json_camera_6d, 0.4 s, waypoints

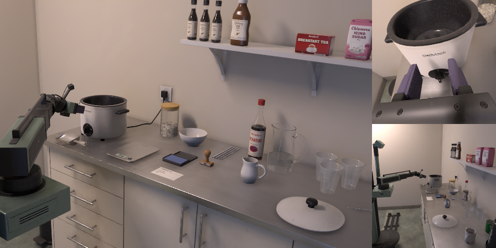R -543 -77 2002, 50 11 86, 84 20 -51, 47. Base. Camera 737, 5 -95 -30
{"arm": {"position": [-0.543, -0.077, 2.002], "rotation": [0.227, -0.974, -0.012, 0.838, 0.201, -0.507], "gripper": 0.047}, "base": [0.000, 0.000, 0.000]}

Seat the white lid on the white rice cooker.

{"arm": {"position": [-0.542, -0.094, 1.997], "rotation": [0.235, -0.972, 0.001, 0.838, 0.202, -0.507], "gripper": 0.047}, "base": [0.000, 0.000, 0.000]}
